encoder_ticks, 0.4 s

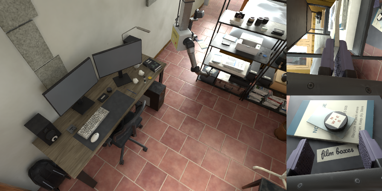R joints 11 27 -30 55 135 -32 64, 515 -275 283, 70 60 -39, 65 -76 0, 75. L joints 64 66 -104 125 40 17 107, 389 140 628, 30 -95 -12, -4 11 -99, 7. Torso joints 18. Base. Camera -1015 -1975 2317, 13 58 -80, 97 -23 -1
2179,2358,1709,2673,3583,1688,2779,75,2776,2799,870,3473,2505,2236,3260,7,18,0,0,2048

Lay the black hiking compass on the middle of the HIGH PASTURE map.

2206,2337,1699,2645,3572,1694,2786,75,2774,2798,871,3473,2505,2238,3259,0,18,0,0,2048
